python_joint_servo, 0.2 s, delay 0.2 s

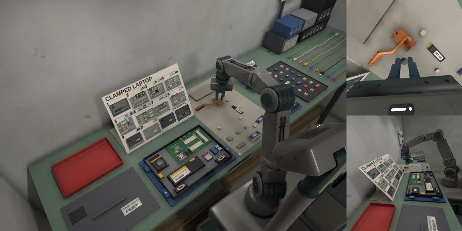R joints 33 21 23 88 -9 72 28, 551 -145 74, 1 -1 -100, -61 -79 0, 18. Torso joints 296. Base. Camera -131 597 986, 58 -37 -73, -56 -83 -2
arm.servo_j([0.581, 0.371, 0.397, 1.530, -0.154, 1.263, 0.496])
arm.gripper.move(0.018)
torso.move(0.296)
base.move(0.000, 0.000, 0.000)

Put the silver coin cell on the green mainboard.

arm.servo_j([0.470, 0.198, 0.415, 1.763, -0.092, 1.192, 0.776])
arm.gripper.move(0.000)
